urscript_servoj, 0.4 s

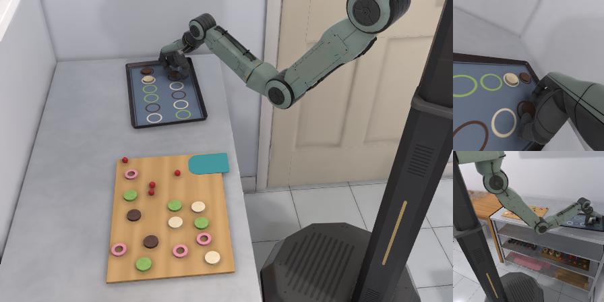R joints 12 28 84 -1 -74 1, 752 -128 812, 2 0 -100, 97 -23 2, 17, tips 23 30 128, 23 79 130, 8 53 85, -14 49 76. Torso joints 571. Base. Camera -112 1126 1796, 35 -66 -67, -89 -46 0
servoj([0.2122, 0.4917, 1.4637, -0.0136, -1.2872, 0.0211])
rq_move(218)
set_thumb([0.023, 0.030, 0.128])
set_index([0.023, 0.079, 0.130])
set_middle([0.008, 0.053, 0.085])
set_ring([-0.014, 0.049, 0.076])
set_torso([0.571])
set_base([0.000, 0.000, 0.0000])

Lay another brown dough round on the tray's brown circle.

servoj([0.2121, 0.4843, 1.4479, -0.0140, -1.2618, 0.0217])
rq_move(217)
set_thumb([0.023, 0.029, 0.128])
set_index([0.023, 0.080, 0.130])
set_base([0.000, 0.000, -0.0004])
